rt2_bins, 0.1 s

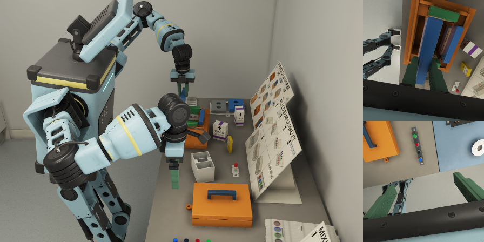R 411 -441 359, 1 0 -100, 0 -100 0, 110. L 384 279 248, 1 0 -100, 100 -6 1, 22. Base. Camera 491 -1278 1036, -6 85 -51, 100 6 -2

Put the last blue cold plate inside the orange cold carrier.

0 128 128 128 128 128 128 0 123 128 125 129 128 128 255 128 128 128
